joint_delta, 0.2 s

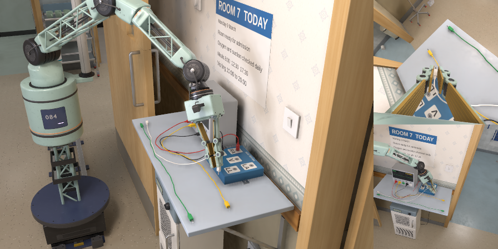R joints -34 58 65 -30 32 -74, 1029 563 112, 52 3 -86, -65 -64 -41, 12. Torso joints 214. Camera 2124 82 883, -84 28 -46, 33 94 -2

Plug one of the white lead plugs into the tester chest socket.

R509508451673558421488
